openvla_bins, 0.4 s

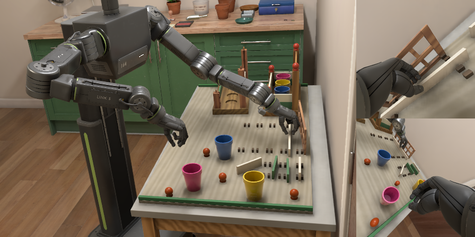R -6 80 1443, 10 90 43, 98 -16 10, 6, tips 12 30 104, 20 49 105, 5 49 106, -8 34 55, -18 33 50. L 450 53 1786, 22 89 40, -95 10 30, 13, tips 13 -26 105, 20 -52 106, 5 -52 105, -8 -34 56, -18 -33 50. Base. Camera 910, -10 -90 -43

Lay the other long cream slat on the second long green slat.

128 128 128 128 128 128 20 128 128 128 128 128 128 128 128 128 128 128 128 128 128 128 129 137 132 128 128 128 43 128 128 128 128 128 128 128 128 128 128 128 128 128 128 128 128 128 128
